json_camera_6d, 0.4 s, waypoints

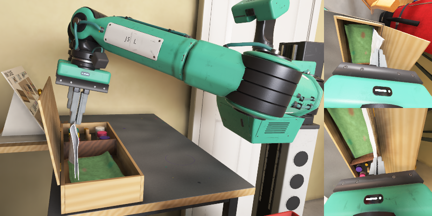R -261 -10 733, -22 97 13, -91 -16 -39, 2. L -199 24 582, -23 96 13, -90 -16 -40, 2. Base. Camera 351, 6 -98 -20
{"right": {"position": [-0.261, -0.010, 0.733], "rotation": [0.359, 0.205, -0.910, -0.906, -0.158, -0.393], "gripper": 0.002}, "left": {"position": [-0.199, 0.024, 0.582], "rotation": [0.365, 0.212, -0.906, -0.903, -0.155, -0.400], "gripper": 0.002}, "base": [0.000, 0.000, 0.000]}

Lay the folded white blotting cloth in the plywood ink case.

{"right": {"position": [-0.281, 0.032, 0.736], "rotation": [0.359, 0.211, -0.909, -0.909, -0.141, -0.392], "gripper": 0.000}, "left": {"position": [-0.218, 0.067, 0.585], "rotation": [0.365, 0.212, -0.906, -0.906, -0.143, -0.399], "gripper": 0.000}, "base": [0.000, 0.000, 0.000]}
